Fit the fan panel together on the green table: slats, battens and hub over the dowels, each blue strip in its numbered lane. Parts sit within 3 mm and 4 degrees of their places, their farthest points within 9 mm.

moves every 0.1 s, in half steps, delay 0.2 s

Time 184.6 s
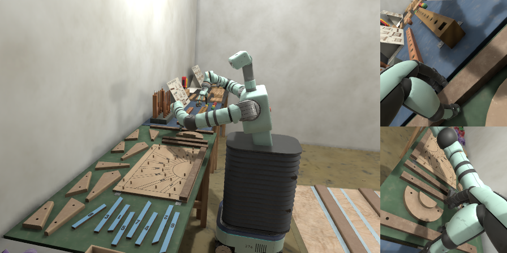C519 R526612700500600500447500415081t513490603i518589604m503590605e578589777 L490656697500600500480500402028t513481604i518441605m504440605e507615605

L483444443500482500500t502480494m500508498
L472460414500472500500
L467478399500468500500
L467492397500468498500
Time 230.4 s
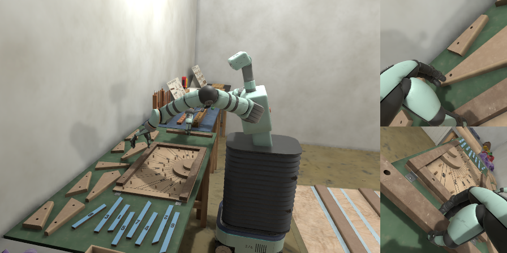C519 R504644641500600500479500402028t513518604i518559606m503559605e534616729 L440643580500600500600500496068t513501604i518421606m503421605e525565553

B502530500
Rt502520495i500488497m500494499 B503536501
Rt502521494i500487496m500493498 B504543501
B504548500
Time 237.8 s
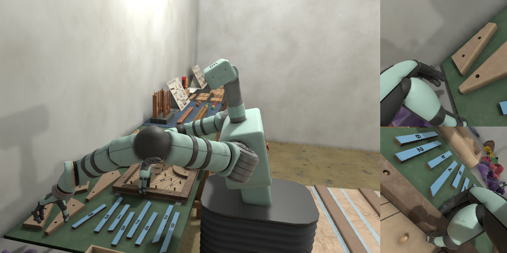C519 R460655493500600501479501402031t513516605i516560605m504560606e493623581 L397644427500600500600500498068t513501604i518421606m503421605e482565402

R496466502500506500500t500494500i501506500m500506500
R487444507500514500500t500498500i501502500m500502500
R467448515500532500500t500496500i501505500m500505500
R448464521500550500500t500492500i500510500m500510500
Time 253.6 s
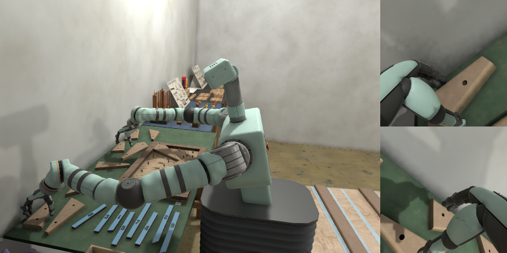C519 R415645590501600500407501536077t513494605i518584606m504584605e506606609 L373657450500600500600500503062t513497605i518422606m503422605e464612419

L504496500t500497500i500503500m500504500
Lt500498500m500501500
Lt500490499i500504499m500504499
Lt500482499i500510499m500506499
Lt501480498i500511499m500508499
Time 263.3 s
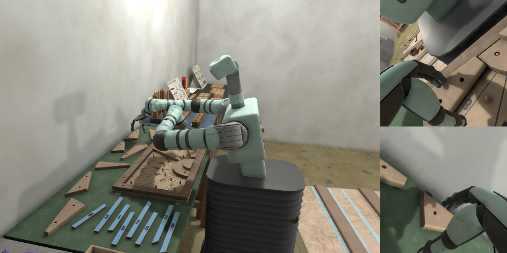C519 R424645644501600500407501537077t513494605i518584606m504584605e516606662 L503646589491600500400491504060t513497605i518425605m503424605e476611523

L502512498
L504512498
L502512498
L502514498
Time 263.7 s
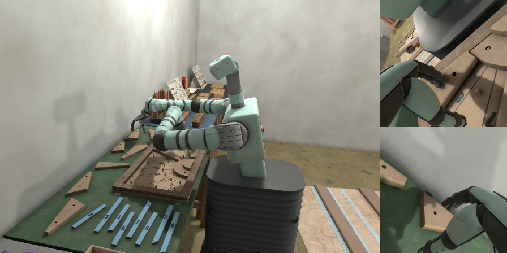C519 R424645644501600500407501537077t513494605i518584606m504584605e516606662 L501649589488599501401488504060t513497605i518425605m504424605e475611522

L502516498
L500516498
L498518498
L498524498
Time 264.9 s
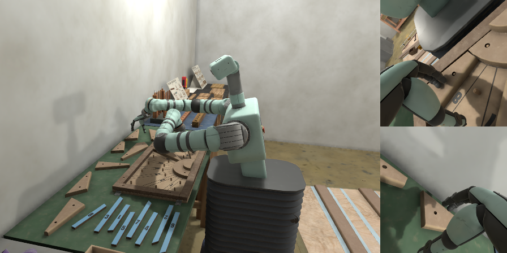C519 R424645644501600500407501537077t513494605i518584606m504584605e516606662 L501651589492600500400492504061t513497605i518424605m503424605e476614522

L410464460508454501500m500500499e477496424
L395480451510446501500i500501499m500501499e483510417
L391492451510442501500e489514419
L389498454510442501500
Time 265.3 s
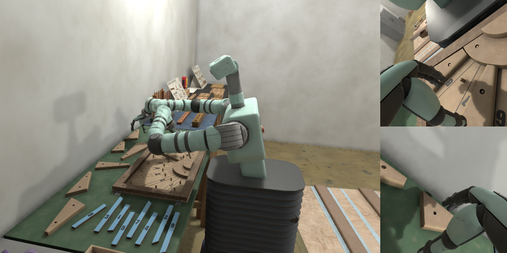C519 R424645644500600500407501537077t513494605i518584606m504584605e516606662 L485644583490599503403491477063t513498605i517423606m503423606e472611511

L390498456510444501500
L392498455508444503500
L393498453509444505500
L391498453509444507500
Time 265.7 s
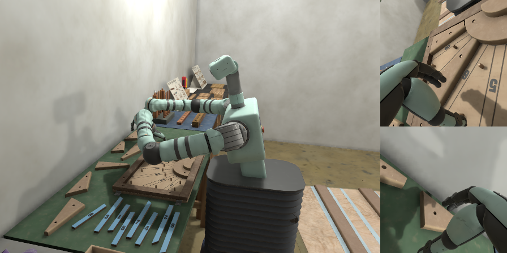C519 R424645644501600500407501537077t513494605i518584606m504584605e516606662 L460644573488599505422494437062t513498605i518424605m503423605e470614494

L392496455509444507500
L392498455509444507500
L394498455507444509500
L394500455505442510500
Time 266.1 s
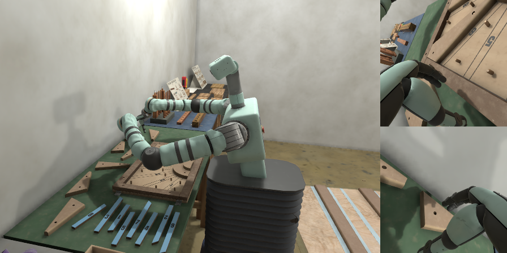C519 R424645644501600500407501537077t513494605i518584606m504584605e516606662 L435644563482598505456496410062t513498605i518424605m503423605e471614484

L396502459505444510500
L413506468505454510500
L438512475503466508500
L469508487501482506500
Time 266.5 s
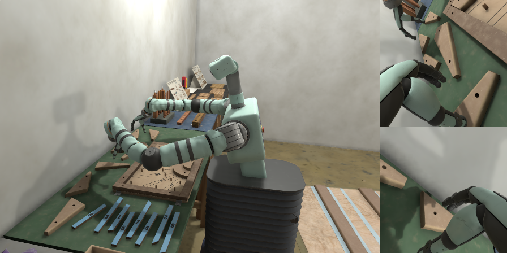C519 R424645644501600500407501537077t513494605i518584606m504584605e516606662 L411645554476597500497499400062t513498605i518424605m503423605e471614481

L494502497500494504500
L502498502
hold
L504500500
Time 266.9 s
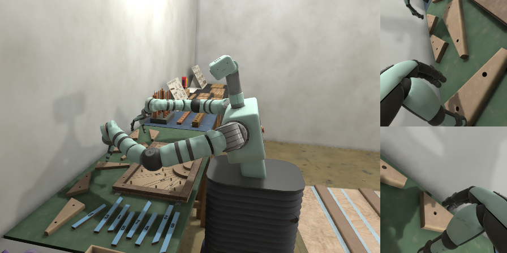C519 R424645644501600500407501537077t513494605i518584606m504584605e516606662 L404647551473596498510500400062t513498605i518424605m503423605e471614481

L504520502
L504540504498502500500
L504542504
L504534500t500498500i500504500m500503500
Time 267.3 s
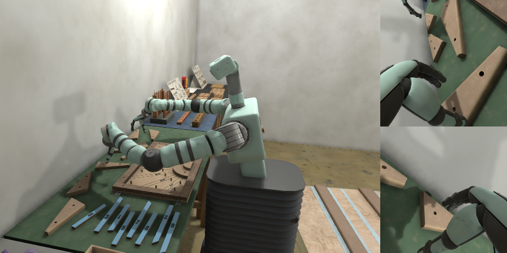C519 R424645644501600500407501537077t513494605i518584606m504584605e516606662 L405650552473596497509500400062t513498605i518424605m503423605e471615482

L504526498t500492500i500506500m500508500
L504516500t500490500i500506500m500505500
L504506500t500496500i500506500m500505500
Lt500501500i500501500m500502500
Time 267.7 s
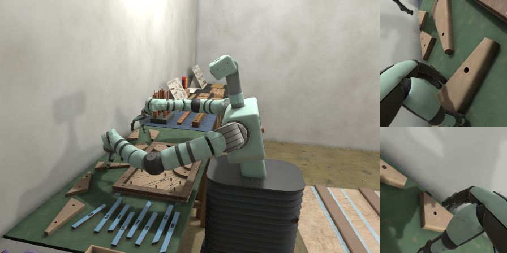C519 R424645644501600500407501537077t513494605i518584606m504584605e516606662 L405658552473596497509499400054t513494605i517428605m503428605e472619483

Lt500494499i500504500m500503499
Lt501485499i500509500m500505499
Lt501479497i500512499m501507499
L502494498
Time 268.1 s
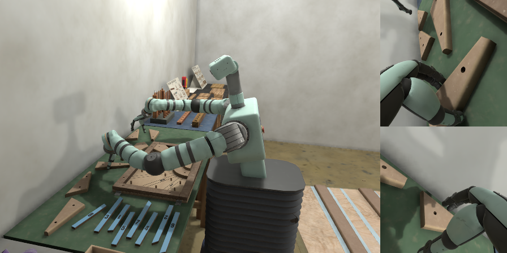C519 R424645644501600500407501537077t513494605i518584606m504584605e516606662 L405659552472596497509499400048t513491604i517432605m503430605e473620483

L502484498t501479497i500514498m500510499
L504468500
L512450501t501480496m500510498
L526436502500504500500
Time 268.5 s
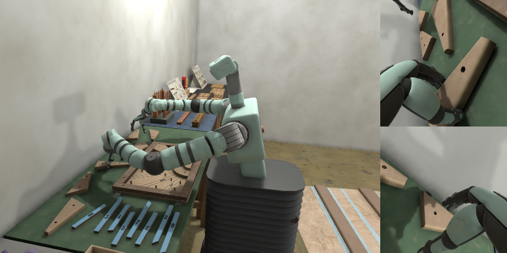C519 R424645644501600500407501537077t513494605i518584606m504584605e516606662 L405657552473596497509499400046t513489605i518433605m503430605e472619483

L556444503500508500500t501482497i499512498m500508498
L587462504500512500500t501483498i499510499
L605480505502516500500t501484498m500507499
L613492506502518498500t500485498i500509499
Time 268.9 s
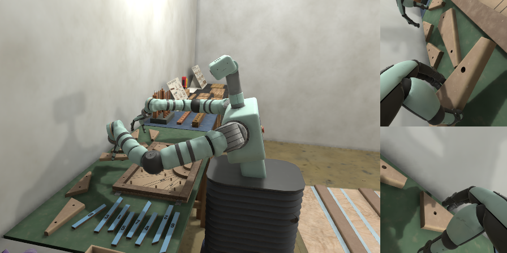C519 R424645644501600500407501537077t513494605i518584606m504584605e516606662 L414646553472596498505499400046t513490604i518433605m503431605e472615478

L615496508500518498500i500508499m501506499
L615498508500518498500t500486498
L615504508500518498500
L611510508500516498500t500485498i500509499
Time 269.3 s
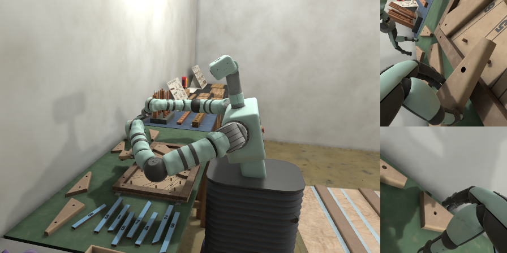C519 R424645644501600500407501537077t513494605i518584606m504584605e516606662 L438644554471596502492500400046t513490604i518433605m503431605e476617467

L589520506500512498500
L560530503500510498500t500483498i500510499m500507499
L532520501
hold
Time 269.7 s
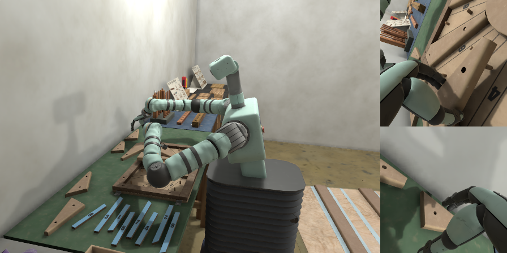C519 R424645644501600500407501537077t513494605i518584606m504584605e516606662 L459648556472596505482499402046t513490604i518433605m504431605e479620462

hold
L502498500
hold
L502496500500502498500t501484498i499509499
L502496500500502496500
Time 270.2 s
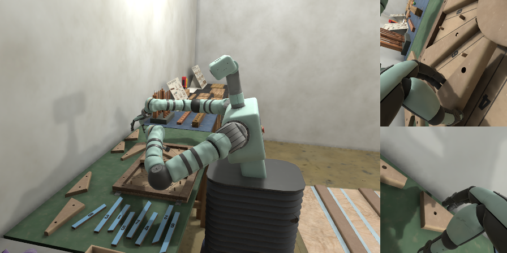C519 R424645644501600500407501537077t513494605i518584606m504584605e516606662 L461650556473596505480500402046t513490604i518433606m504431605e480622462

L504500500
L502504500
L502506500
L502506500
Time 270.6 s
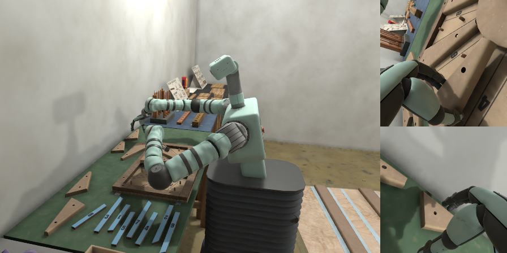C519 R424645644501600500407501537077t513494605i518584606m504584605e516606662 L461651556474597505479500402046t513490604i518433606m504431605e480622462

L502506498
L502508498t501480497i500511498m500508499
L502508500t503469493i500519496m500512498
L502508500t503463489i500523494m500514497
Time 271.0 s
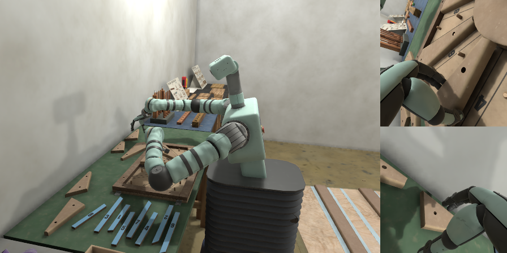C519 R424645644501600500407501537077t513494605i518584606m504584605e516606662 L461653556474597505479500402046t513490604i517433606m504431605e480623462

L502508500t504462488i499524493m500515496
L502510500
L502510500
L502510500t503464489i500522494
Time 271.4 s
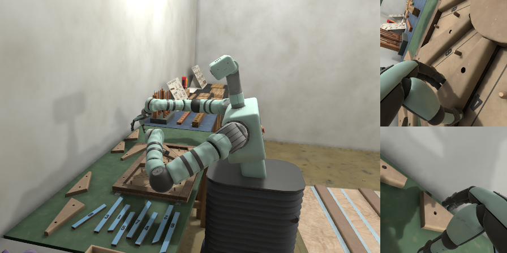C519 R424645644501600500407501537077t513494605i518584606m504584605e516606662 L461655556474596505479500402044t513490604i518434605m503432605e481625462

L502510500t503467491i500520495m501512497
L502498500t503470493i500517497m501511498
Lt502473494i500515497m501510498
hold
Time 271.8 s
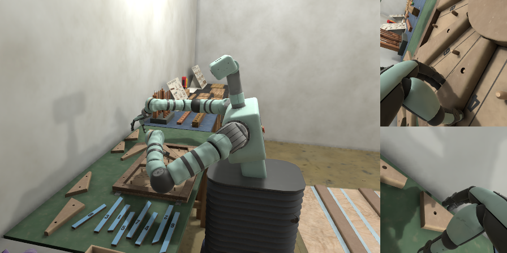C519 R424645644500600500407500537077t513494605i518584606m504584605e516606662 L461656556474596506479500402044t512490604i517435605m503432605e482626462

L502498500
hold
hold
Lt502474495m500510498
Lt501487499i500507499m500505499
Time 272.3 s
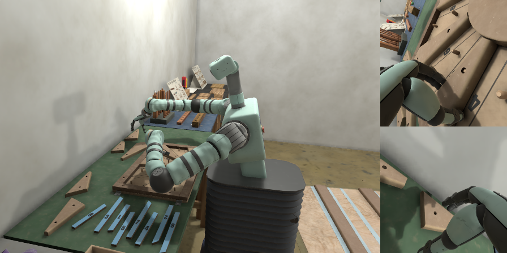C519 R424645644501600500407501537077t513494605i518584606m504584605e516606662 L461656556474597505479500402046t513491604i518434605m503432605e481625462

L502496500t500501500i500499500m500500501
Lm500499500
Lt500501500i500498500m500498500
Lt500501500i500498500m500498500
L502492498t500502500i500497500m500497500
L495466494500496500500t500506500i500494500m500494500
L485440487500488500500t500503500i500496500m500496500
L457444470500468496500t500505500i500493500m500494500
L429462452499450492500t500502500m500497500
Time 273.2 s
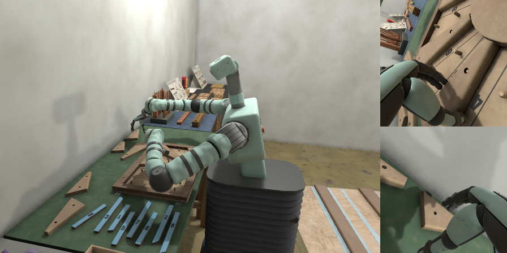C519 R424645644501600500407501537077t513494605i518584606m504584605e516606662 L461653556474597505480500402055t513495605i518429605m503427606e480623462

L419480443501440492500
L416490441501438492500
L416496441503438492500
L416498441503438494500
